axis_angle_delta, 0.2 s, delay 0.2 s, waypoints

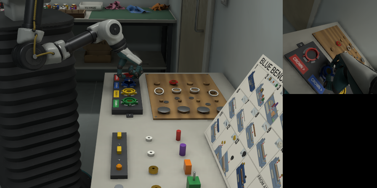R 282 -301 37, -16 -3 -99, 95 -28 -15, 13, tips 18 27 107, 18 66 108, 6 43 68, -10 41 61, -22 40 55. Base. Camera -411 -1452 551, 50 77 -39, 84 -54 2

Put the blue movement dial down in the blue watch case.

position: -0.2 -0.3 -0.5; rotation: 0.38 -0.30 -0.87 4.0; gripper: 1.0; thumb: 0.0 0.2 -0.1; index: 0.0 -0.2 -0.1; middle: 0.0 0.0 0.0; ring: 0.0 0.0 0.0; little: 0.0 0.0 0.0
base: 0.0 0.0 0.1
